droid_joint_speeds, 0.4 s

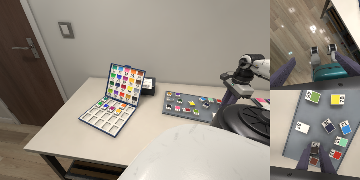R joints 91 136 -95 83 -90 86 -83, 5 -722 30, 0 0 -100, 50 -86 0, 25. L joints 139 32 -91 110 -42 98 -99, 288 100 318, 0 0 -100, 0 -100 0, 128. Torso joints 290. Base. Head -55 35. Camera 121 -72 476, 47 -67 -57, -82 -57 0

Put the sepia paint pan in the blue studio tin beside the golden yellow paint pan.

[-0.01, 0.01, 0.13, 0.05, -0.01, 0.12, 0.03, 0.84, -0.01, 0.00, 0.00, 0.01, -0.01, -0.01, 0.00, 0.00, 0.005, 0.000, 0.000, 0.000, 0.00, 0.00]
